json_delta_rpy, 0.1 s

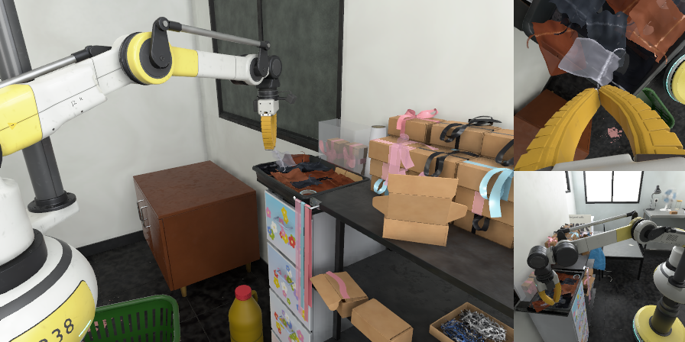R 313 749 295, 0 0 -100, 3 -100 0, 0. Camera 592 -315 606, -28 90 -33, 96 28 -5

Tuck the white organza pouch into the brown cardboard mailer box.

{"arm": {"position": {"x": 6.1, "y": -0.1, "z": 19.2}, "rotation": {"roll": 1.2, "pitch": -0.9, "yaw": -0.5}}}
